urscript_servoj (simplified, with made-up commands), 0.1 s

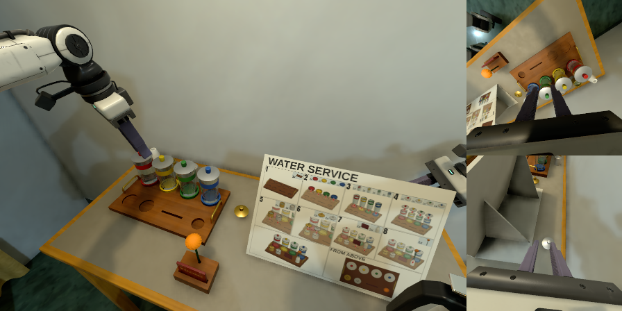R joints 91 86 -114 58 143 -73 -100, 412 -572 120, 32 52 -79, 84 -54 -1, 30. L joints 103 19 -96 55 107 -83 157, 628 114 277, 12 -21 -97, 85 53 0, 33. Torso joints 385. Base. Head -14 38. Camera 154 -21 587, 77 -19 -61, -24 -97 0
right: servoj([1.5876, 1.4952, -1.9968, 1.0179, 2.4898, -1.2757, -1.7476])
right: rq_move(195)
left: servoj([1.7981, 0.3373, -1.6766, 0.9605, 1.8600, -1.4469, 2.7454])
left: rq_move(189)
set_torso([0.385])
set_base([0.000, 0.000, 0.0000])
set_head([-0.2444, 0.6592])

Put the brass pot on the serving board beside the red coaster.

right: servoj([1.4811, 1.4632, -2.0248, 1.0352, 2.6052, -1.1048, -1.7419])
left: rq_move(188)
set_base([0.000, 0.000, 0.0002])
